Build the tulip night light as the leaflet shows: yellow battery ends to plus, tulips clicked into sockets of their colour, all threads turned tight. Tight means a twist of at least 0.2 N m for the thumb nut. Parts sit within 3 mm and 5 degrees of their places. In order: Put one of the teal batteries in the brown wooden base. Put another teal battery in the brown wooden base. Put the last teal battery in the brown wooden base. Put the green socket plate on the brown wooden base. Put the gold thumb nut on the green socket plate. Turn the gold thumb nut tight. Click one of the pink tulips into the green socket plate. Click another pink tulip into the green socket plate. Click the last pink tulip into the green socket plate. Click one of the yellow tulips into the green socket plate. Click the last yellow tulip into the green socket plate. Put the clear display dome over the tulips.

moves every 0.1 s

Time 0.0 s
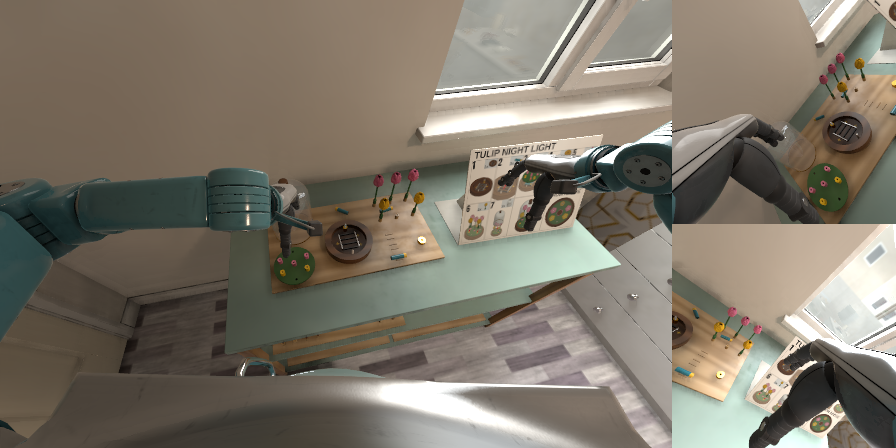C554 R592592331500600500503500600096t515488623i521606624m504606625e625571248 L477602323500600500497500400096t515512623i521394624m504394625e403561295

hold
Rm500498500
Ri498500500m500481499
Ri496500500m500456485
Ri495500500m501444462
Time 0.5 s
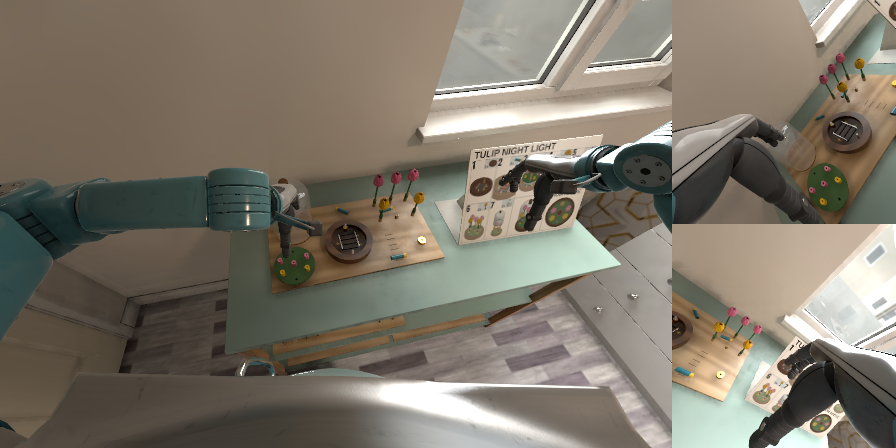C554 R592592331500600500503500600086t515488623i518605624m504574618e625571248 L477602323500600500497500400096t515512623i521394624m504394625e403561295

Rm502458456
Ri498500500m502481468
hold
Rm501498493
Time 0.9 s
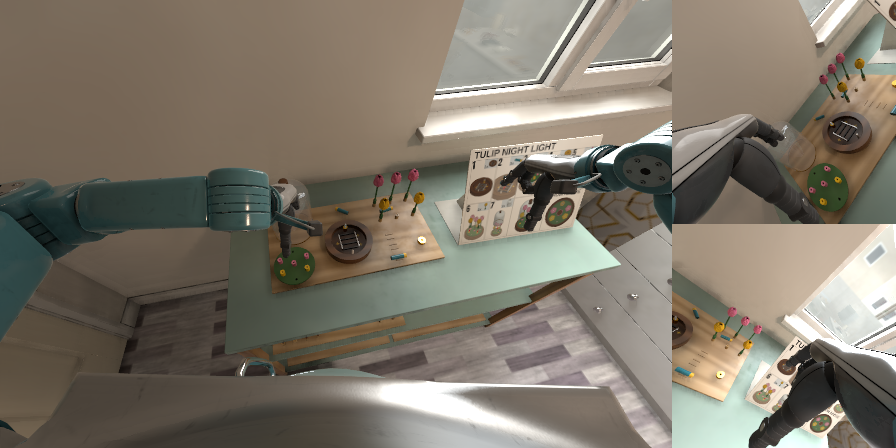C554 R592592331500600500503500600071t515488623i516605624m506544579e625571248 L477602323500600500497500400096t515512623i521394624m504394625e403561295

Rm500500495
hold
Li501500500
Li502500500m501500500
Lm502500500
Li502500500
hold
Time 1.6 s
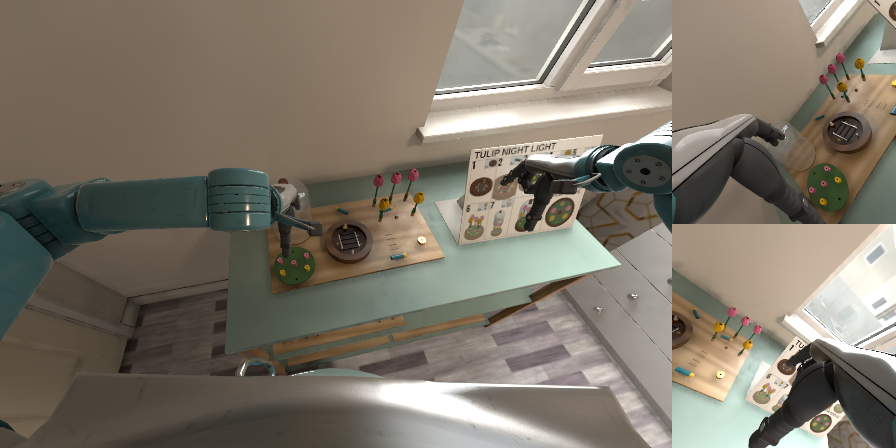C554 R592592331500600500503500600072t515488623i516605624m506544574e625571248 L477602323500600500497500400096t515512623i524395624m506394625e403561295

hold
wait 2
B500495505
B500483516
B501468530
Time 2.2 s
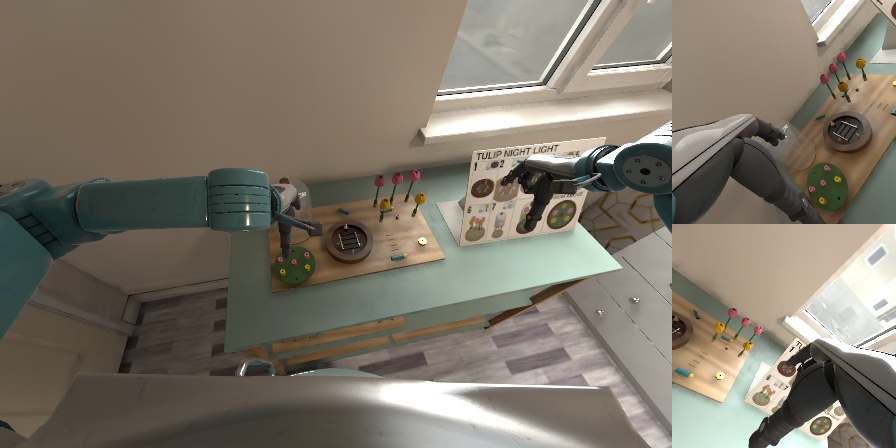C554 R592592331500600500503500600072t515488623i516605624m506544574e627571248 L478602323500600500497500400096t515512623i524395624m506394625e405561295

B502456542
B502448550
B502446551
B502451547
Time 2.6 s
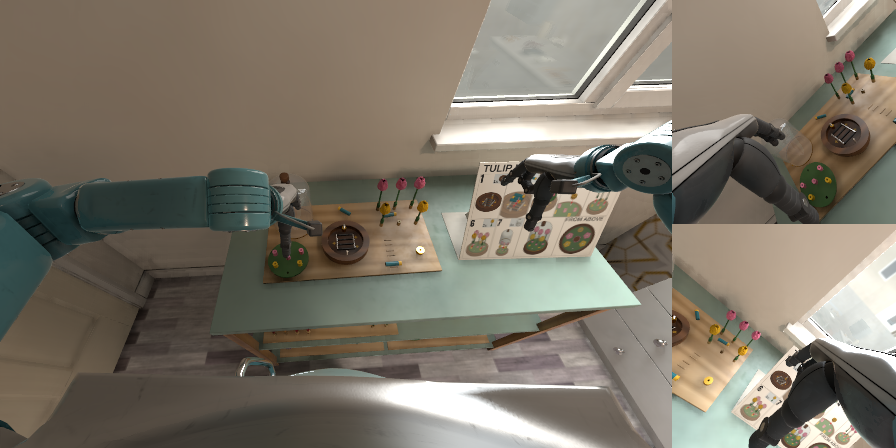C554 R592592331500600500503500600072t515488623i516605624m506544574e625571248 L477602323500600500497500400096t515512623i524395624m506394625e403561295

B502461538
B501474526
hold
hold
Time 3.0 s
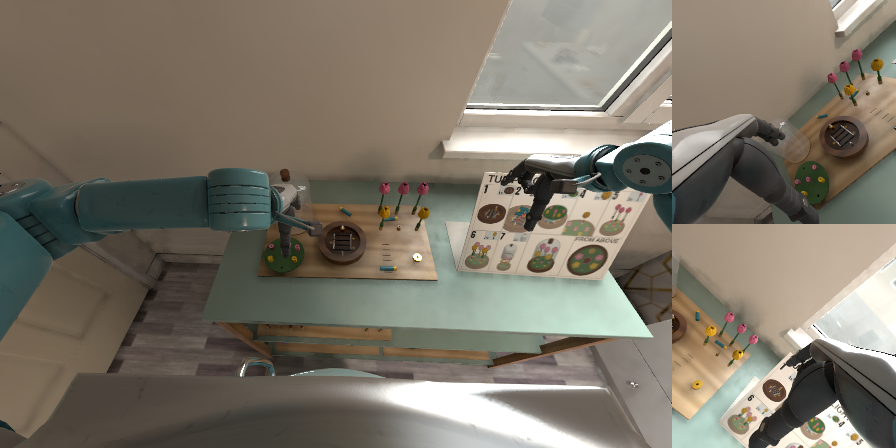C554 R592592331500600500503500600072t515488623i516605624m506544574e624571248 L477602323500600500497500400096t515512623i524395624m506394625e402561295

hold
hold
hold
hold
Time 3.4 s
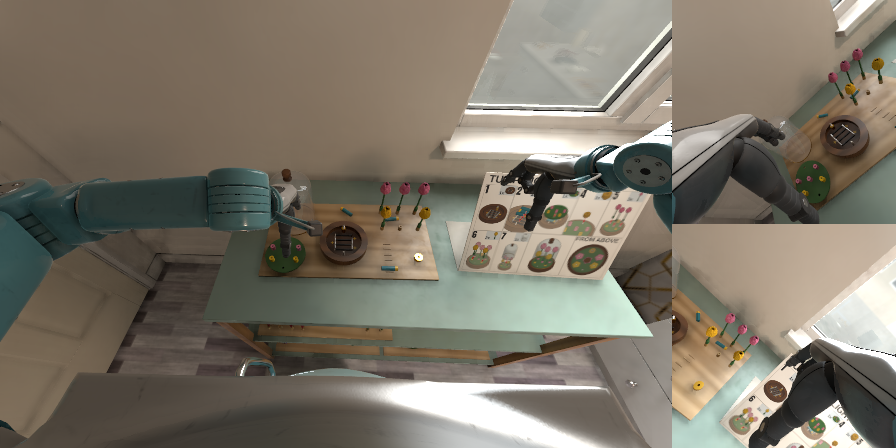C554 R592592331500600500503500600072t515488623i516605624m506544574e625571248 L477602323500600500497500400096t515512623i524395624m506394625e403561295

hold
hold
R490501509502499501500t500505501i499495501 L494507508500505500500t500495501i500508501m500506500
R479503519504497502500t500511501i499489501 L487514518500511500500t500490501i500514501m500511500
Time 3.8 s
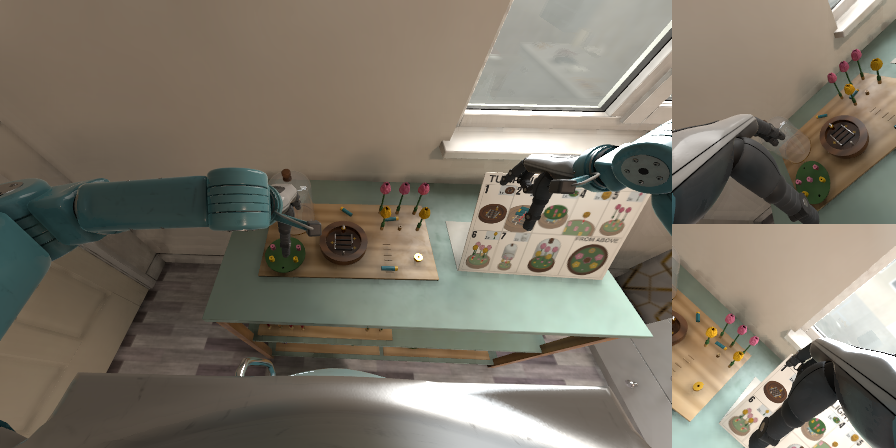C554 R590592332499600501502499600070t515489623i516604624m506544574e624572249 L476603324500600500494500400096t515511623i524397625m506395625e402561294

R468503528506496502500t500512501i500488501 L479521526500515500500t500488501i500514501m500512500
R462503533507496503500t500513500i500487500 L475524530500518500500t500487500i500511500m500512500
R460504536508496503500t500512500i500487500 L475525532500519499500t500488500i500511500m500512500
R460505536508495504500t500513500i500487500 L476523531500518499500t500488500i500511500m500512500
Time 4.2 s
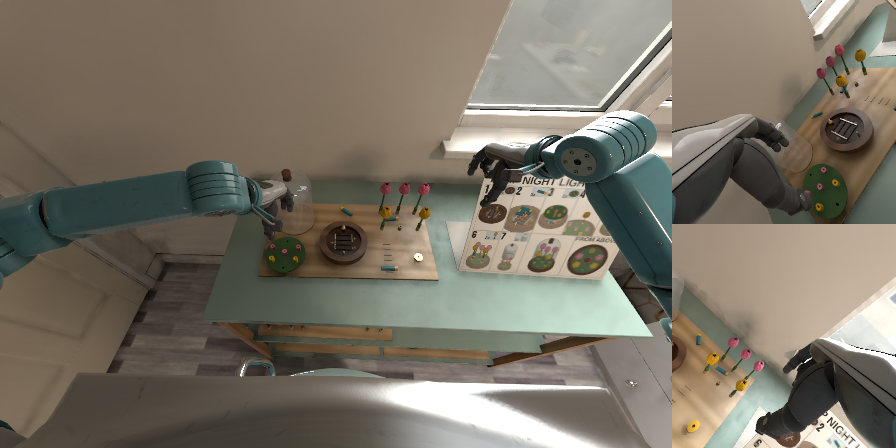C554 R576594346495599510497490599046t515505624i515587625m506544574e615579261 L467612336499600499470499405068t515495624i524414626m506411625e391559287

R460504536508495504500t500514500i500487500 L481518524501514499500t500487500i500511500m500512500
R460504535508496504500t500512500i500488500 L486513517501510499500t500489500i500512500m500512500
R461504534508496504500t500510500i500488500 L493507509t500490500i500511500m500512500
R464504533507496504500t500509500i500493500 L497502503500502500500t500491500i500506500m500507500
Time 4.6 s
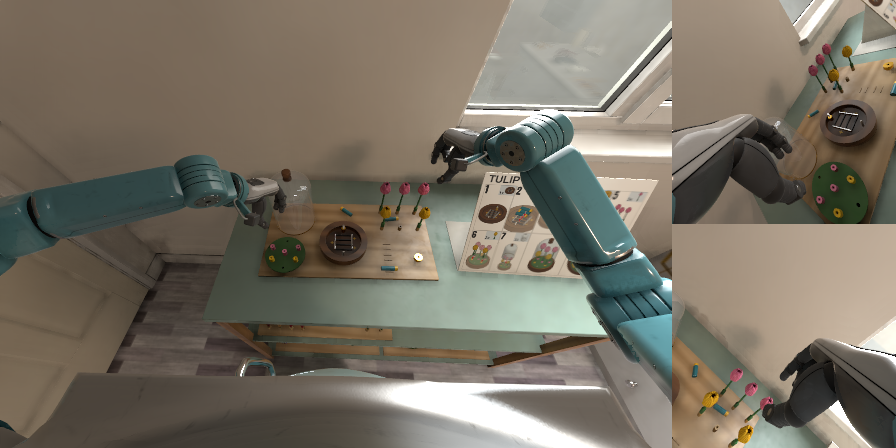C554 R559595361489597520491479597024t515519624i515572625m506544574e602584272 L461618344500600500456500410040t515482624i524428626m506426625e389559284

R472504527506497503500t500509500i500495500 L500500500t500496500i500504500m500505500
R480503519505498502500t500502499i500495499 Lt500497500m500503500
R489502509t502517495i503479494m500500498 Lt500498499i500503499
Rt500502500i500498500m500500501 Lt501487497i499507498m500506498
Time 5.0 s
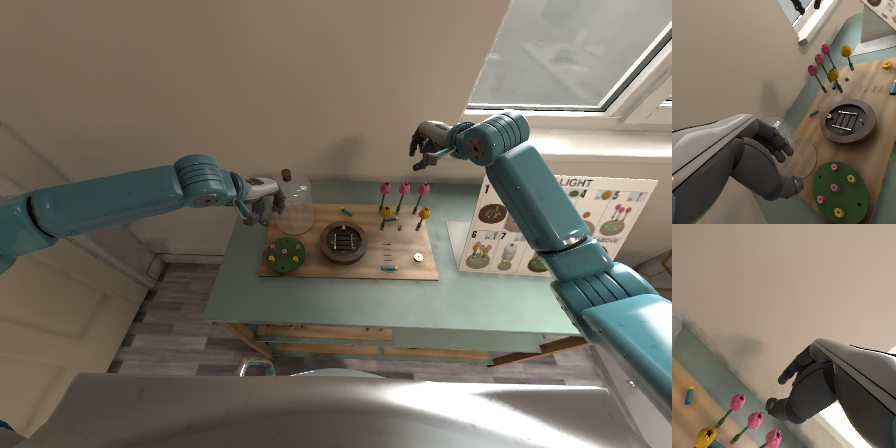C554 R549596370485596525488473596014t515526624i515566625m506544574e594585277 L461618344500600500455500411031t515477624i524432626m506431625e388558284

R500500500t501514497i502489497m500500499 Lt500499500i500501500m500501500
Rt499494502i498510503m500500501 Lt500492499i499503500m500504499
Lt499505502i500496501m500498501
R501504500t499492502e499505499 L500504500e500507499
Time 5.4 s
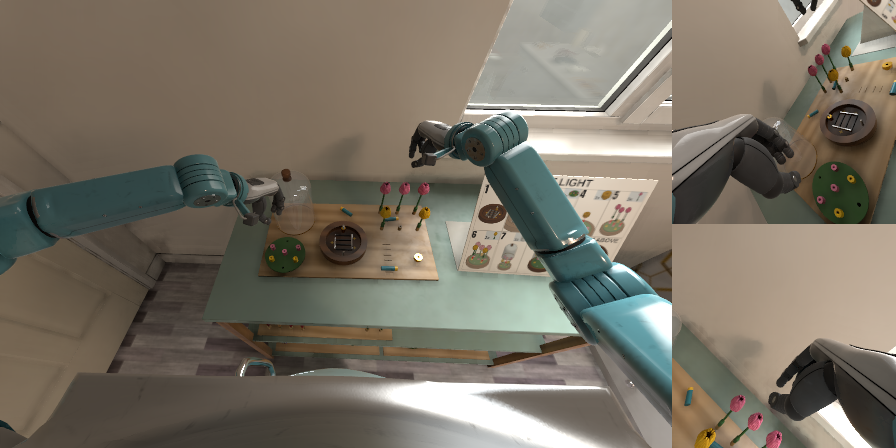C554 R549596370485595526488473595007t516531623i516562625m506544574e594585277 L461618344500600500455500411020t516470624i523435625m506434625e388558284

R501511500e498513500 L500511500e500519498
R500518500e498521501 L500518500t500502500e501530497
R500523501e497526501 L500523500e501536497
R500527501e497528500 L500527500e502538496
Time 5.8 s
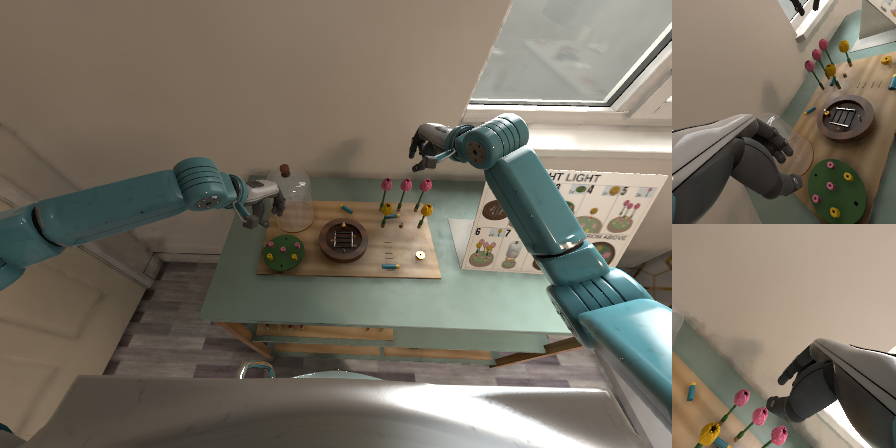C554 R549597369485595526488473595012t515528624i515565625m506544574e593587275 L461619342500600500455500411028t515475625i523432625m506432625e389563282

R500527500e498527500 L500527500e502536497
R500523500e499525501 L500523500500500500500e501531499
R500523500e499525501 L500523500e501530499
R499521500e499524502 L500521501e500528500
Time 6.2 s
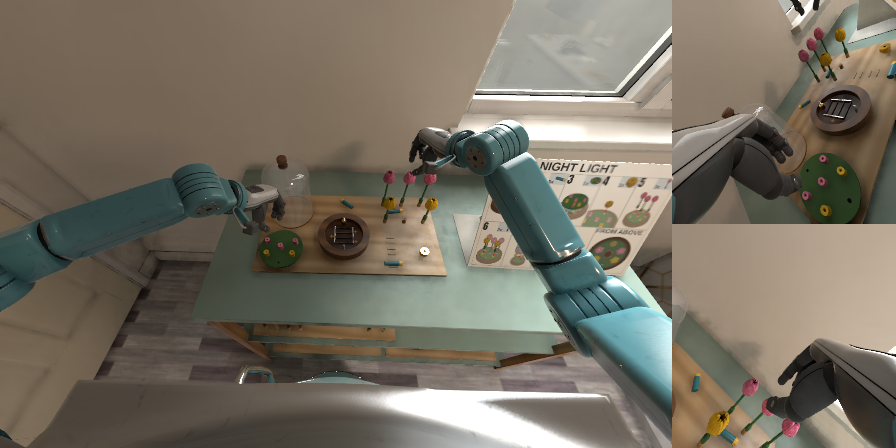C554 R549599367485595526488472595012t515528624i515565625m506544574e593589273 L461620340500600500455500411028t515475624i523432625m506432625e389568279

R499521500e499524502 L500521500e501529500
R500520500e500524502 L500520500e500529500
R501522500499500500500e500525502 L500522500e501530500
R501522500e500525502 L500522500e501530500
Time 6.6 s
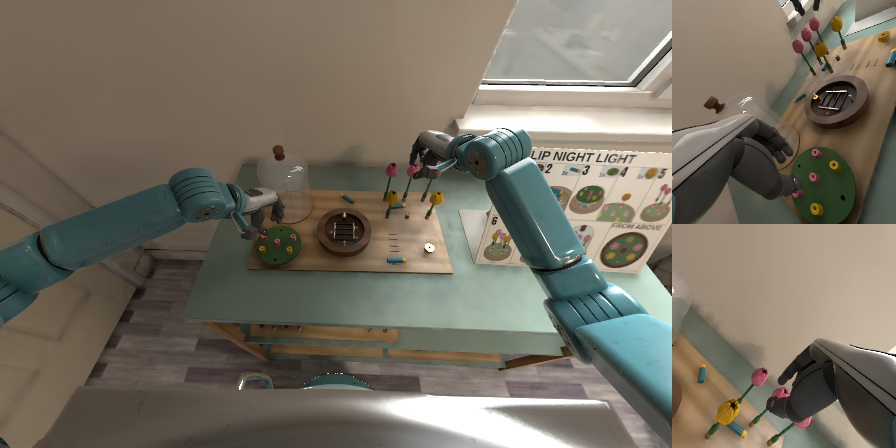C554 R549599364485596526488473595012t515528624i515565625m506544574e592591272 L461620338500600500455500411028t515475624i523432625m506432625e389572276

R500521500e499525502 L500522499e501530499
R500519500e499525502 L500519500e501530499
R500514500501500500500e500523504 L500514500e501529500
R500507500e500517504 L500508500e502523500
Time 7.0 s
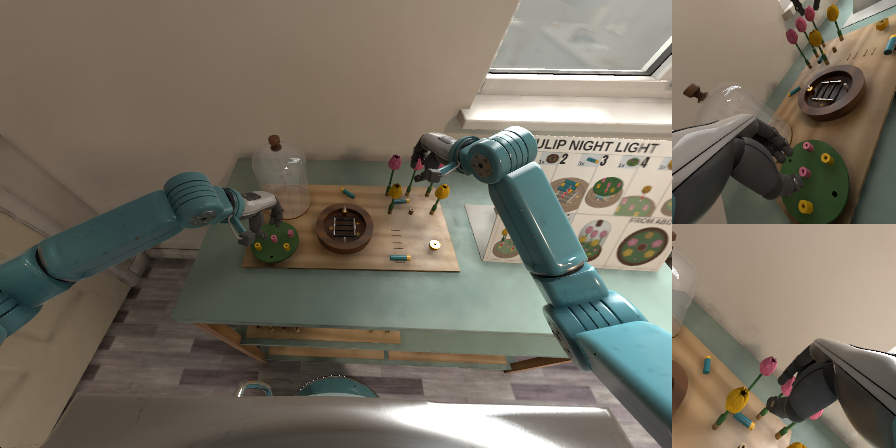C554 R549597361485595525488473595012t515528624i515565625m506544574e592591269 L461619334500600500455500411028t515475624i523432625m506432625e389575272

L500503500e502512499
hold
L500500500
hold
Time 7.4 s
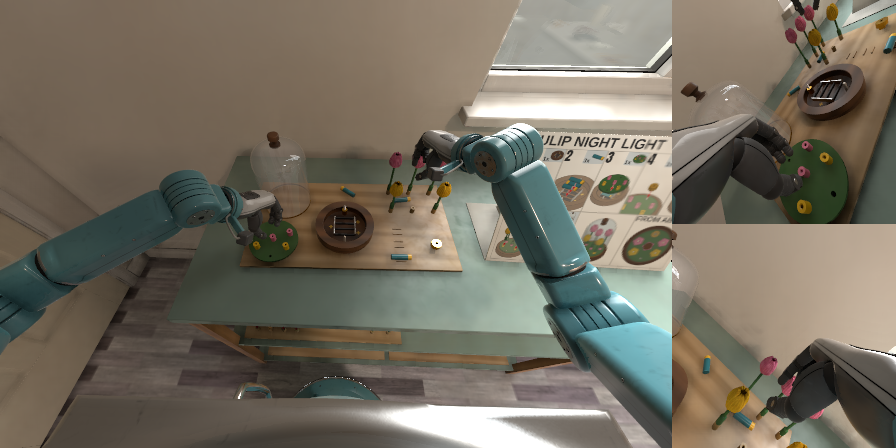C554 R549596360485595526488472595012t515528624i515565625m506544574e592591269 L461618334500600500455500411028t515475624i523432625m506432625e390576272

hold
R500513499
R500526499
R500534500
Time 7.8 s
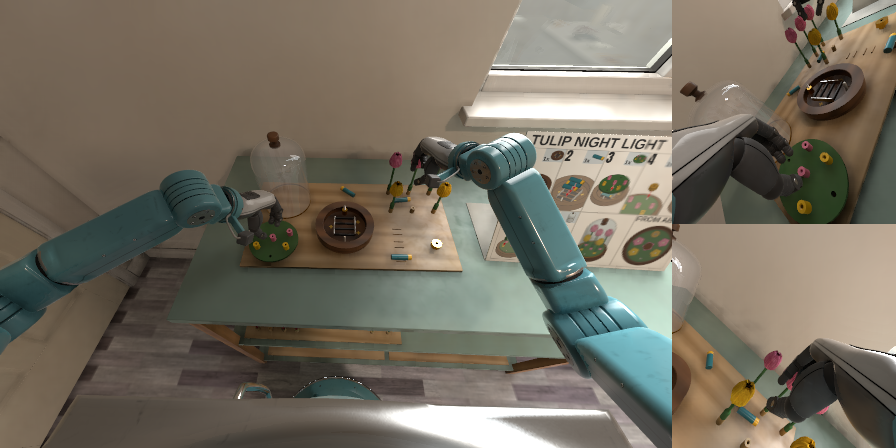C554 R549601360485595526488473595012t515528624i515565625m506544574e592593267 L461618334500600500455500411028t515475624i523432625m506432625e390576272

R500536500
R500538499
R500536499
R500530500
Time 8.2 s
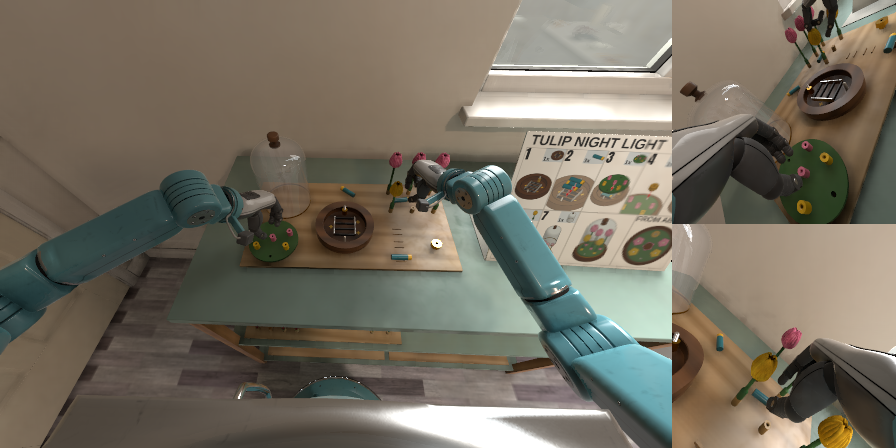C554 R549617360485596526488473595012t515528624i515565625m506544574e590597261 L461618334500600500455500411028t515475624i523432625m506432625e390576271

R500522500500500501500
R500513500
R501506500
R500502500
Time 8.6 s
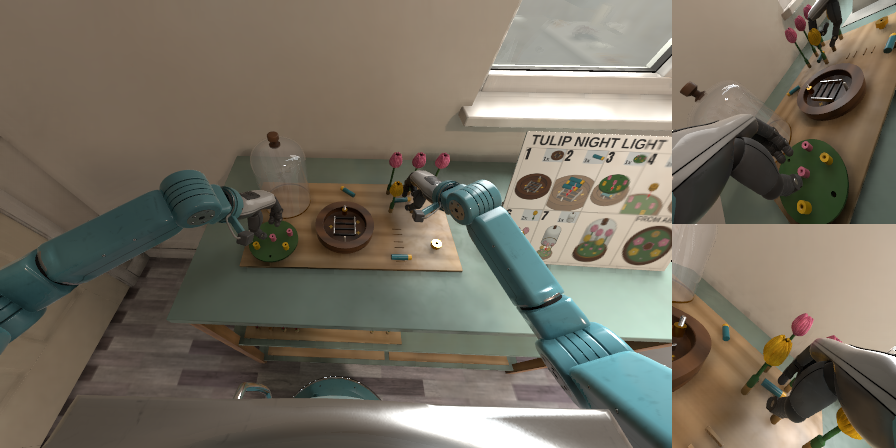C554 R549623360484595525488473595012t515528624i515565625m506544574e590598260 L461618334500600500455500411028t515475624i523432625m506432625e390576271

hold
hold
hold
hold
R497504508
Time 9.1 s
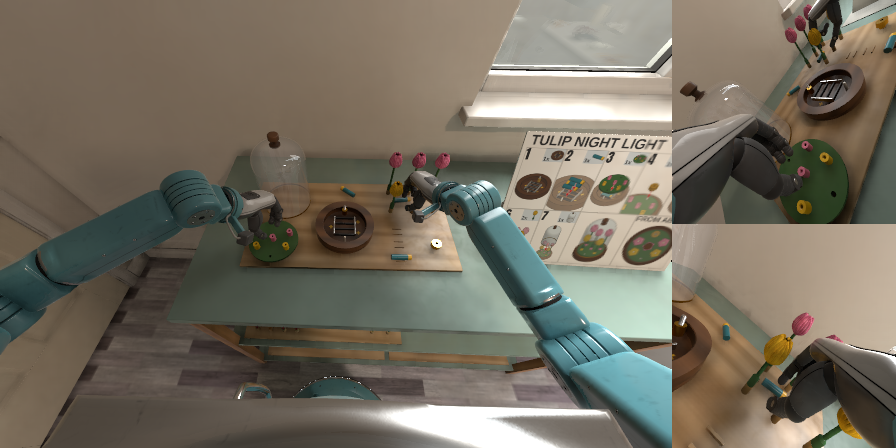C554 R549623360484595526489473595012t515528624i515565625m506544574e589598260 L461618334500600500455500411028t515475624i523432625m506432625e390576271

R494507516
R493509517
R494510514
R497511509
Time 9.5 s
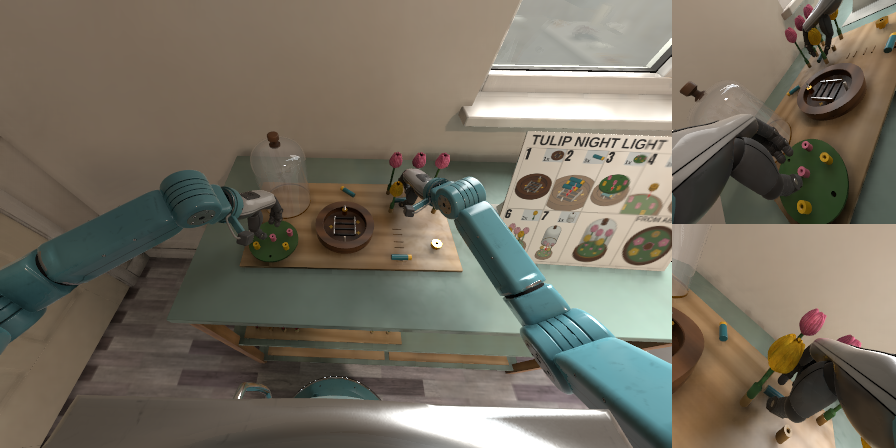C554 R546627366484595525488473596012t515528624i515565625m506544574e585598264 L461618334500600500455500411028t515475624i523432625m506432625e390576271

R499511506
hold
R500503501
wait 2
Rt500505500i500495500
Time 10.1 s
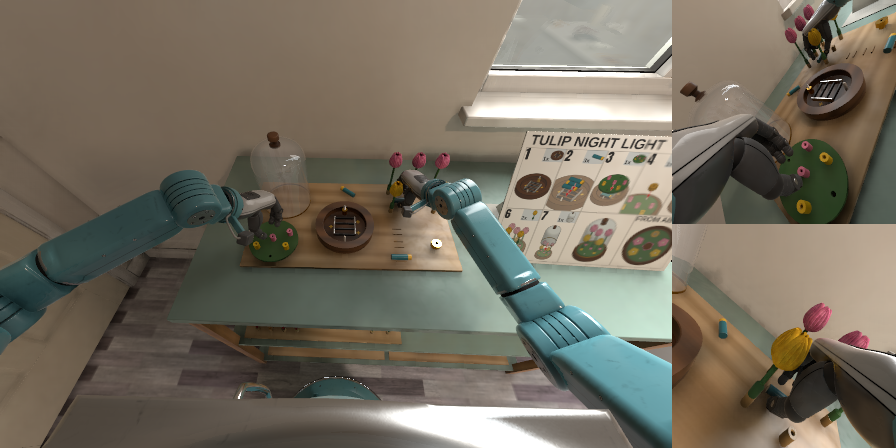C554 R546629368484595526488472595012t515528624i515565625m506544574e584597266 L461618334500600500455500411028t515475624i523432625m506432625e390576272

hold
Ri501495500
R500502500t500505500i501494500
L500500500
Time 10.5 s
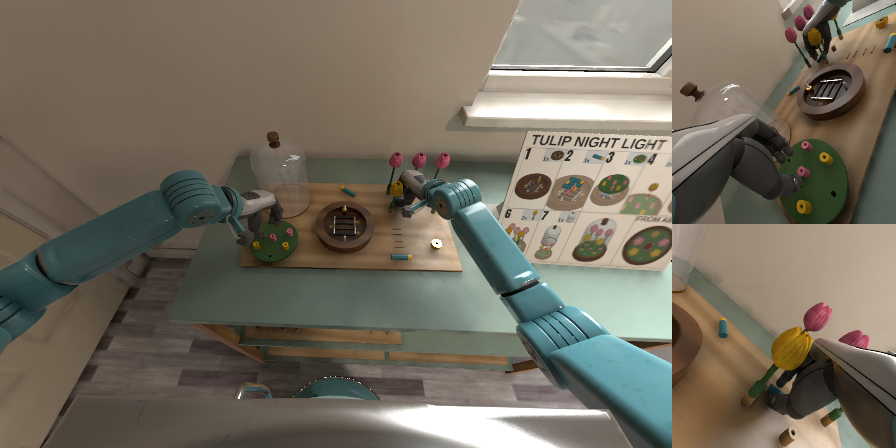C554 R546629368484595525488473595005t515532624i516560626m506544574e584597265 L461618334500600500455500411028t515475624i523432625m506432625e390576272

Rt499504500i500495500
Rt500501500i500498500
Rt500506498i501493498m500500499
R500497498i501493497m500500497
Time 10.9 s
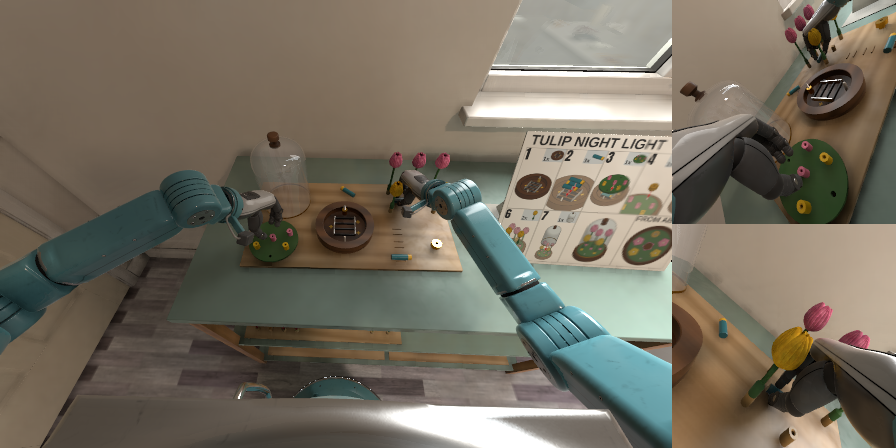C554 R546629368484595526488472595002t515534625i516557626m506544574e584598265 L461618334500600500455500411028t515475624i523432625m506432625e390576271

R501489496t500508498i501491497
R503484491i501493498m500500497
R506484485m500500497
R508487478t501504499i501496499m500500497
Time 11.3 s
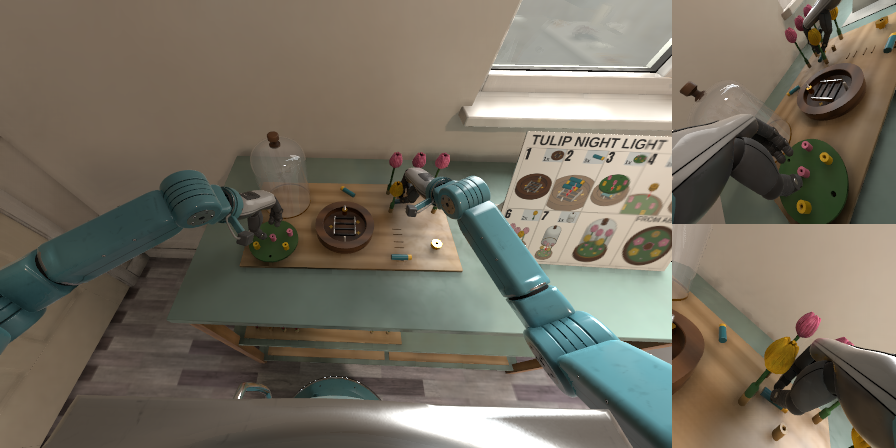C554 R548624364484595526488472595000t515539623i517551624m506544570e587598263 L461618334500600500455500411028t515475624i523432625m506432625e390576271

R507490474t500501501i500500501m500500504
R503491470t500502501i500500501
R499492465t500503501
R498495475499500499500
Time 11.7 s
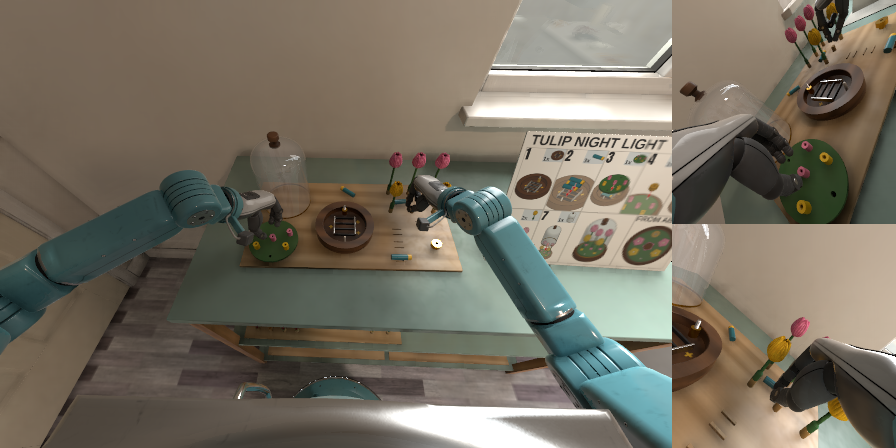C554 R549620351484595526489472595000t515539625i517552626m506544574e592600253 L461618334500600500455500411028t515475624i523432625m506432625e390576271

R499498490t500507498i501493498m500500499
Rt500506498m500500497
Rt501505498i501494498
R500500500t501505498m500500497
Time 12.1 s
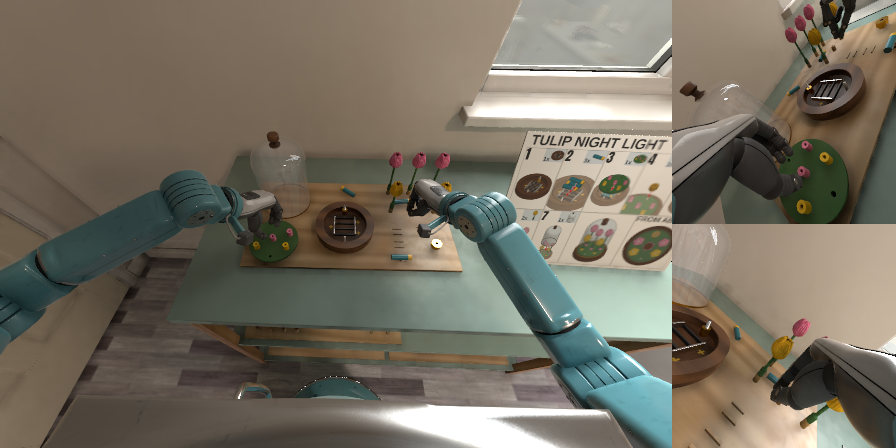C554 R549619348485596525488473596000t515540625i517550625m506544572e593600252 L461618334500600500455500411028t515475624i523432625m506432625e390576271

Rt500504499i500497499m500500497
Rt500504499i500501500m500500499
Rt500504499m500500502
Rt500504499i500502500m500500503
Rt500503499m500500503
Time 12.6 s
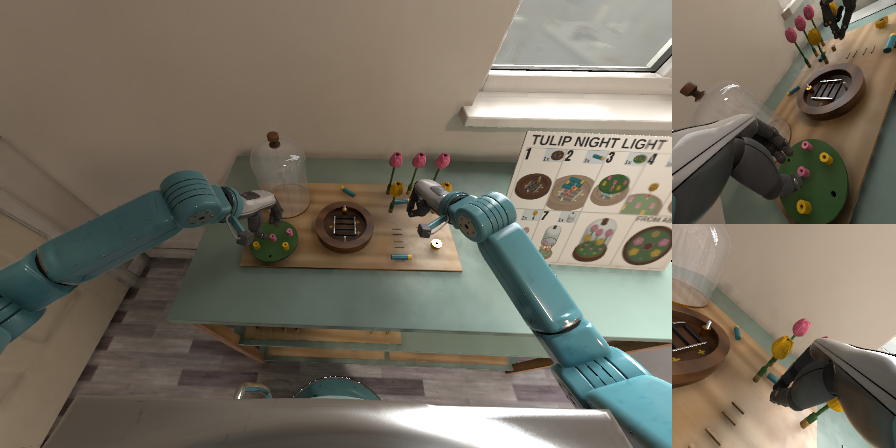C554 R549619348485596525488473596000t515538625i517550625m506544571e593600252 L461618334500600500455500411028t515475624i523432625m506432625e390576271

Rm500500502
hold
Rt500504499m500500501
hold
hold
hold
Rt500503499
hold
hold
hold
Rt500504499
hold
hold
hold
Rt500503499
hold
Ri500502500
hold
Rt500504499
hold
hold
Rt500503499
hold
hold
hold
Rt500504499
hold
Rm500500499
hold
Rt500503499
hold
hold
hold
Ri500502500
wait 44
Ri500503500
hold
hold
hold
hold
hold
hold
Ri500502500
hold
hold
hold
hold
hold
hold
hold
R500503508t500501499i500504501
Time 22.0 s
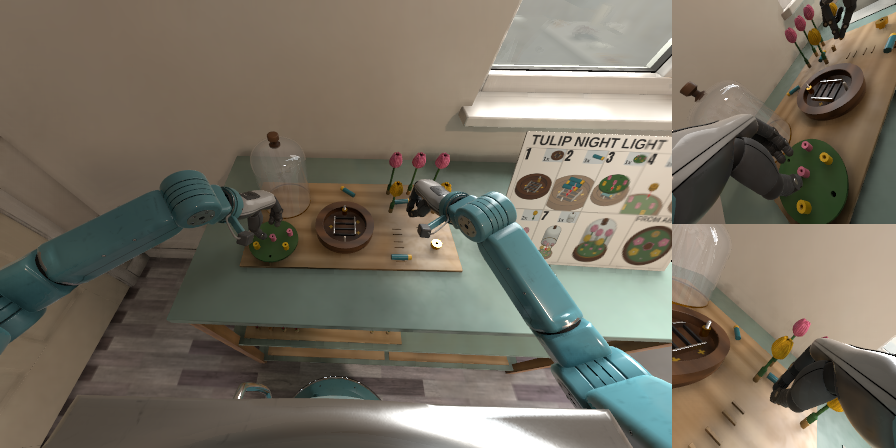C554 R549619348485596525488473596000t515538625i518550625m506544573e593600252 L461618334500600500455500411028t515475624i523432625m506432625e390576271

R500506516t500495499i499510501m500500501
R500507520t500489500i498519502
R501506519t500488500i498518501
R500506518i498511499m500500501
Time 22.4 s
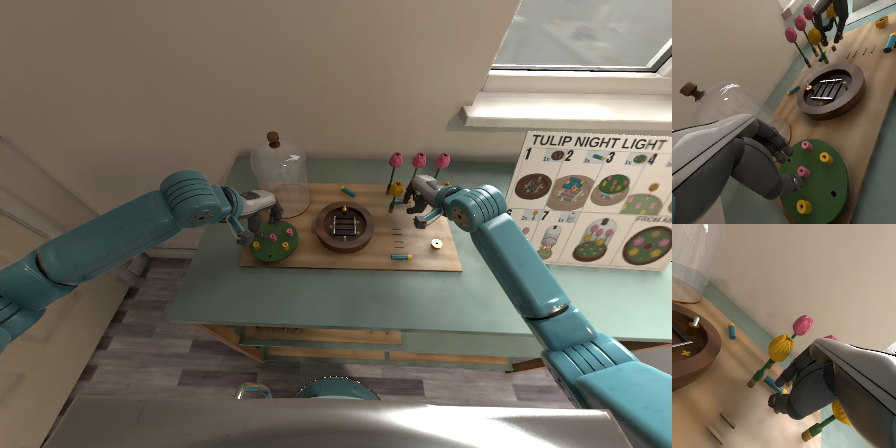C554 R549622356485596525488473596009t514530624i516564627m506544574e591599257 L461618334500600500455500411028t515475624i523432625m506432625e390576271

R498507516t500496500
R496507514500501499500t500499500
R496507512500501498500t501501500
R495507512500501498500
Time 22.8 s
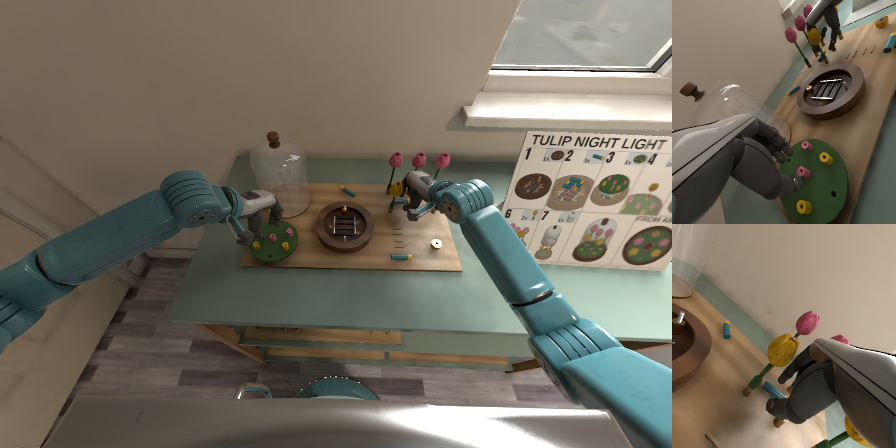C554 R548625362486596525489474596014t515526624i515568626m506544574e587598262 L461618334500600500455500411028t515475624i523432625m506432625e390576271

R496507511499500498500
R497507509497500498500
R499507507495501497500
R499507505493501497500
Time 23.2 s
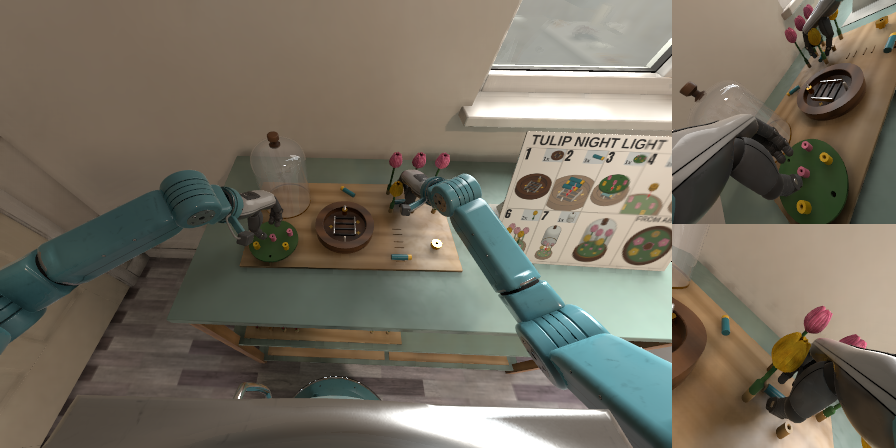C554 R547628366490597521489478597013t515527624i515568626m506544574e583597266 L461618334500600500455500411028t515475624i523432625m506432625e390576271

R499506503493500497500
R500504502495500498500
R500502501
R500502500499500499500t500501500
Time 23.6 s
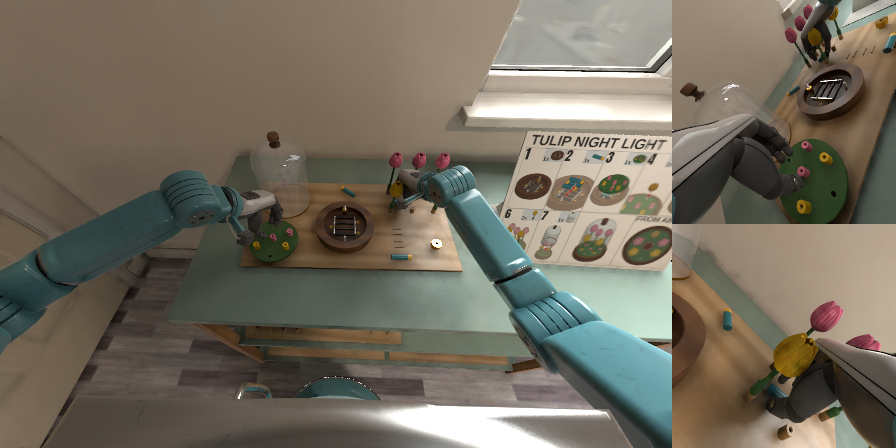C554 R547630367492599514488486598014t516527624i515568626m506544574e582595270 L461618334500600500455500411028t515475624i523432625m506432625e390576272

hold
Rt499501500
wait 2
R500501501t499504500i500494499
hold
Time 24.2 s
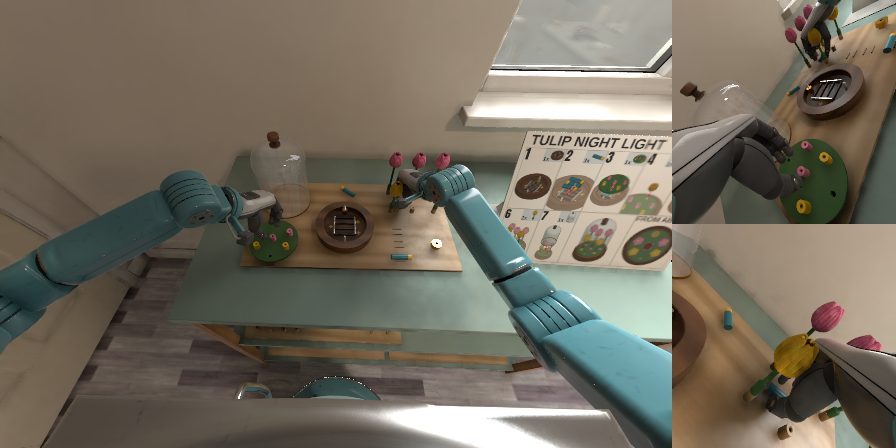C554 R547630367493599513488486598011t515528624i515565626m506544574e582595271 L461618334500600500455500411028t515475624i523432625m506432625e390576272

R500500500i500495500
Rt500505500i501497500
R500501501t500505500i500497500
Ri500496500
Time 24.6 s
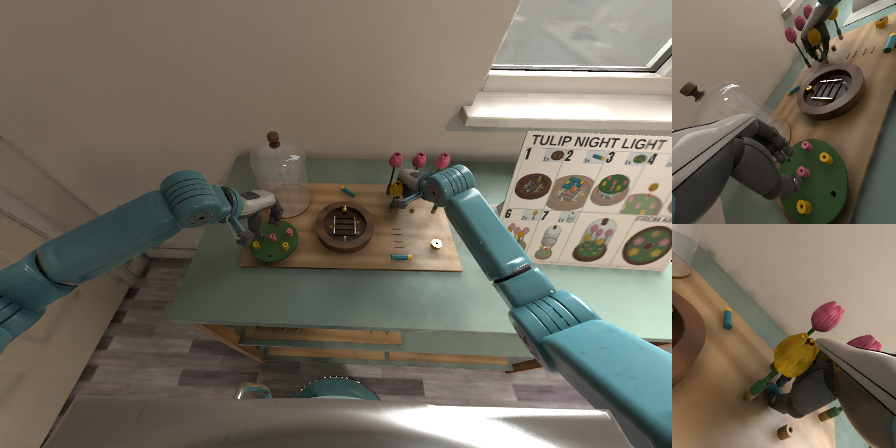C554 R547630367493599513488486598005t515532625i516560626m506544574e582595270 L461618334500600500455500411028t515475624i523432625m506432625e390576272

R500501500t500505500i500496500
Rt500506500i501496500
Rt500504499i500497499
Rt501508497i501493497m500500498
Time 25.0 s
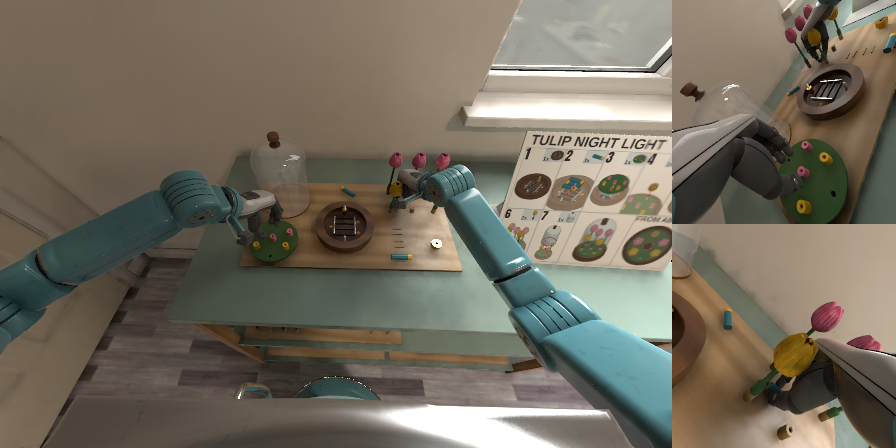C554 R547630367493599513488486598002t515534625i516559626m506544574e582595270 L461618334500600500455500411028t515475624i523432625m506432625e390576272

Rt501512495i502488495m500500497
hold
R500500500t501512496i502488496m500500497
R500496498503501501500m500500497
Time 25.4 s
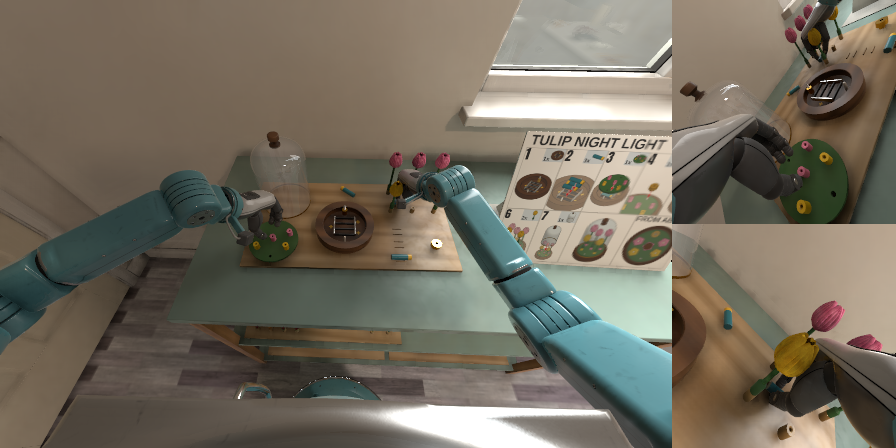C554 R547630366493599513488486598001t515535624i516557625m506544571e582595270 L461618334500600500455500411028t515475624i523432625m506432625e390576271

R501491495506501501500m500500497
R503489491506500501500m500500497
R506490488504500500500t500503499i500497499m500500497
R506491485503500500500t500504499m500500497
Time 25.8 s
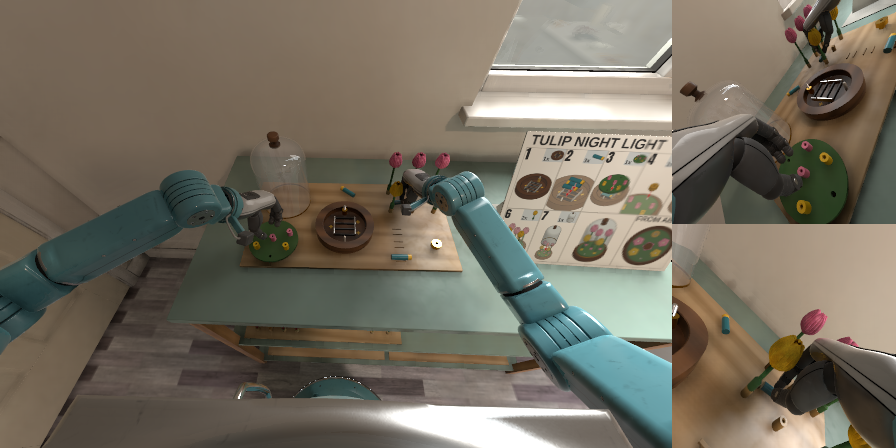C554 R548625363492597521489478597000t515540623i517552624m506544567e585597265 L461618334500600500455500411028t515475624i523432625m506432625e390576271

R505491482503500500500t500499502i500501502m500500507
R504492477t500500502
R503494474t500501501i500499501
R502495475
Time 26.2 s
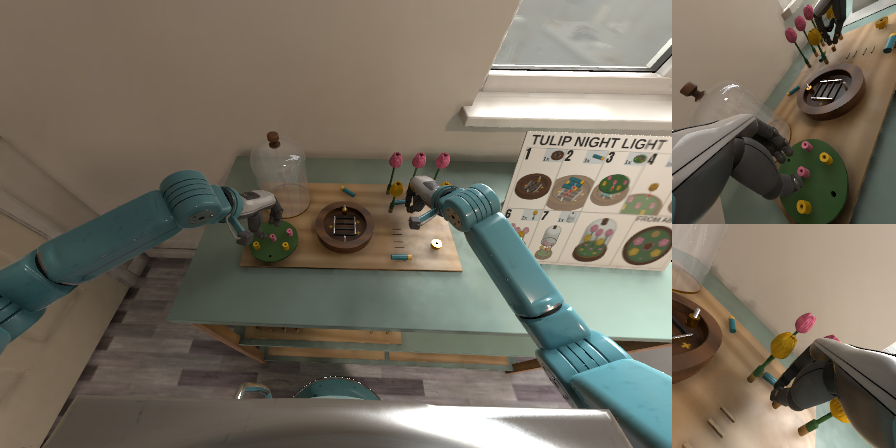C554 R549622353492597524489476596000t515540625i517553626m506544574e589600257 L461618334500600500455500411028t515475624i523432625m506432625e390576271

R501496480t501506498i501494498m500500499
R500499489t501510496i502490496m500500497
Rt501510497
Rt500504499i500497499m500500497
R500500500m500500497
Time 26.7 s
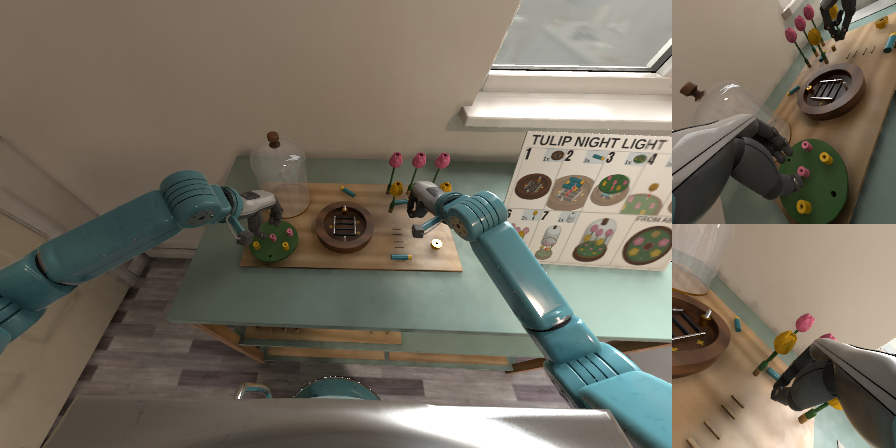C554 R550622349492597523489476596000t515541624i517551625m506544572e591601253 L461618334500600500455500411028t515475624i523432625m506432625e390576271

Rt500498500i499505501
Rt499483503i498522504m500499500
Rt499466502i497537502m500500503
Rt501460501i499541499m500500504
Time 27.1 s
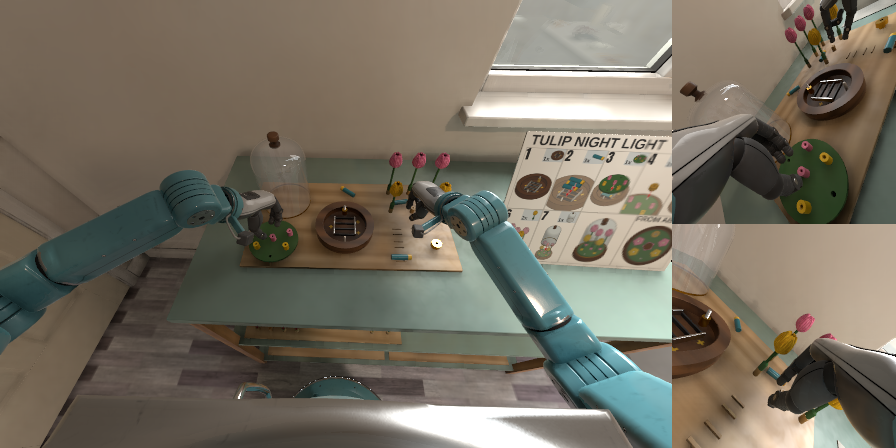C554 R550621349492597523489476596007t515532626i515565628m506543570e591601253 L461618334500600500455500411028t515475624i523432625m506432625e390576271

Rt501463497i500533495m500500502
Rt501476496m500500502
Ri501511497
hold
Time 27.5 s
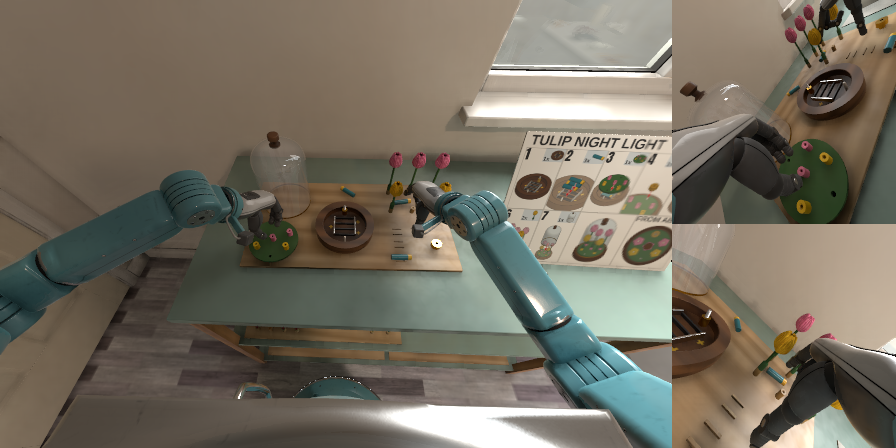C554 R550622349492597523489476596069t515490624i515604624m506544574e591601253 L461618334500600500455500411028t515475624i523432625m506432625e390576271

Rt500503501i501497501
Rt500510501i500491502
Rt500511501i500489501
Rt500511499i500488498
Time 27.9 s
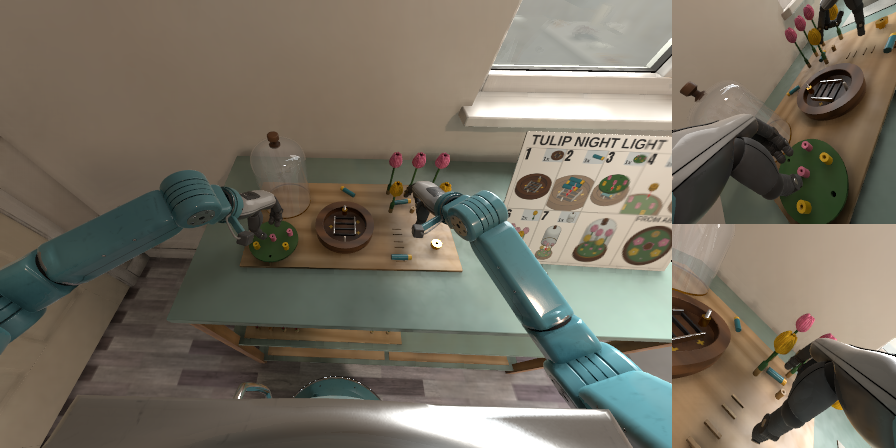C554 R550622349492597523489476596058t515498625i515597626m506544574e591601253 L461618334500600500455500411028t515475624i523432625m506432625e390576271

Rt500509495i500489493
Rt500510490i500488486
Rt500512484i500488485
Rt500509486i501490489
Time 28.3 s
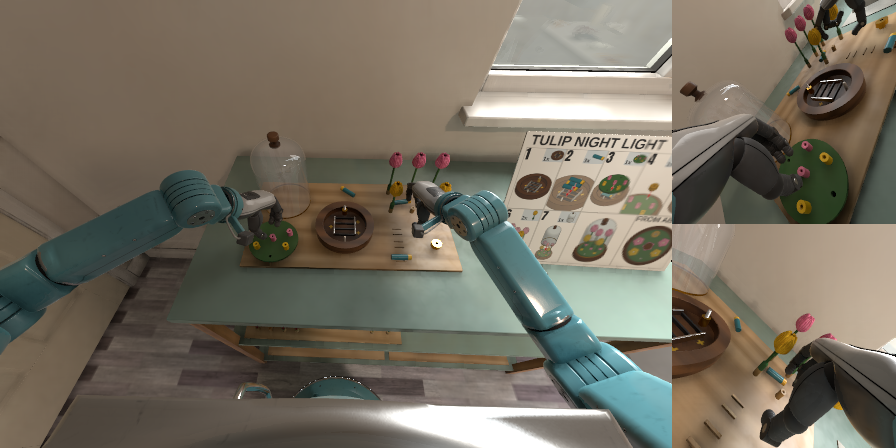C554 R550622349492597523489476596036t516511615i516580612m506544574e591601253 L461618334500600500455500411028t515475624i523432625m506432625e390576271

Rt501511491i501490495
Rt501511497i501491499
Rt501508499i501495500
Rt500502500i500496500
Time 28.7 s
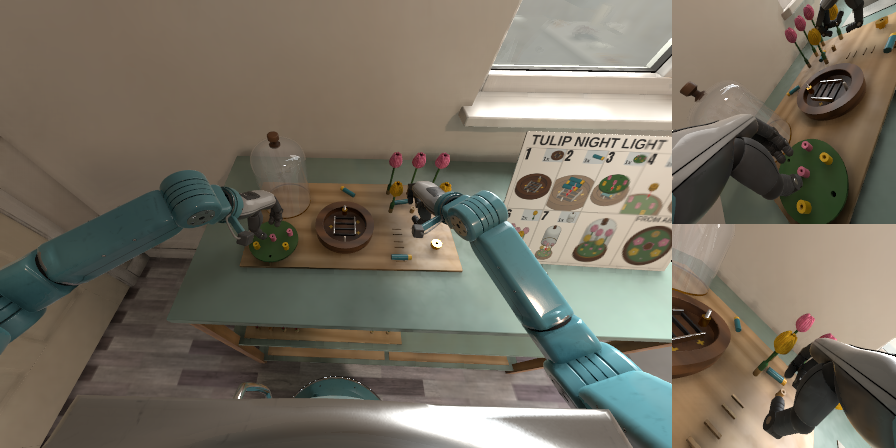C554 R550622349492597523489476596018t517523607i517569608m506544574e591601253 L461618334500600500455500411028t515475624i523432625m506432625e390576271

Ri500498500
Rt500499500i500498500
Rt500503500
Rt500501499i500498499
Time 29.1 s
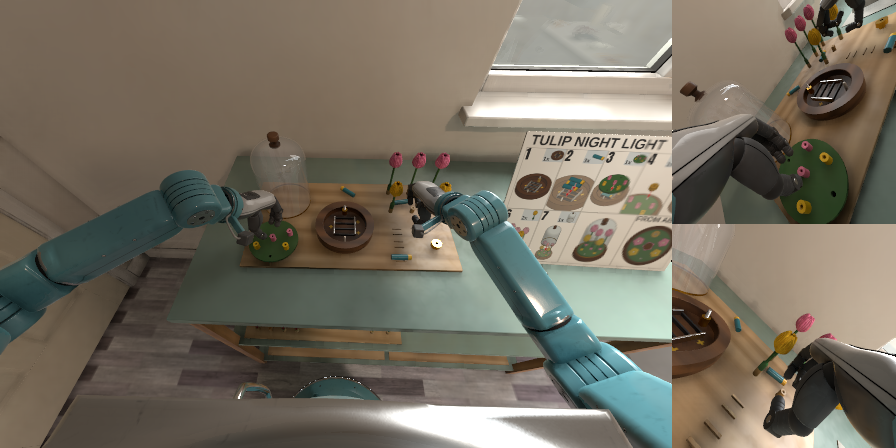C554 R550622349492597523489476596017t517524607i517567608m507544574e591601253 L461618334500600500455500411028t515475624i523432625m506432625e390576271

Rt500506498i501493498m500500499
Rt500502500i500499500m500500501
Rt501505499i501496499m500500499
Rt500500501i499504501m500500501
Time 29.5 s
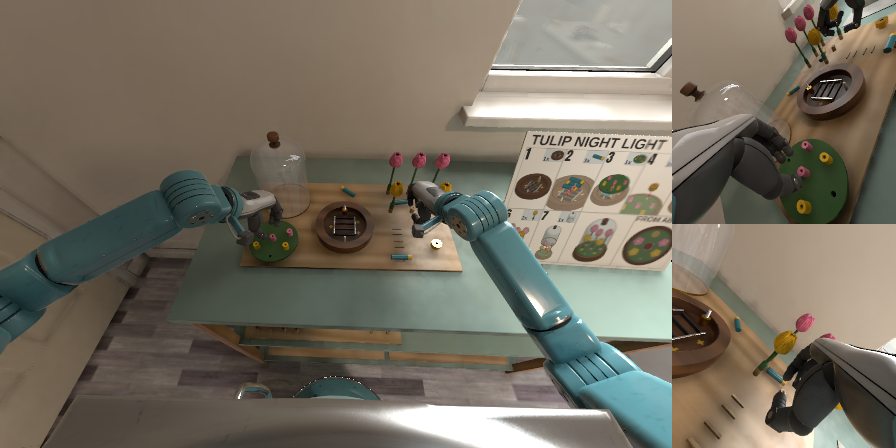C554 R550622349492597523489476596011t517528606i518564607m507544574e591601253 L461618334500600500455500411028t515475624i523432625m506432625e390576271

hold
Rt500498501
Ri500501500
hold
hold
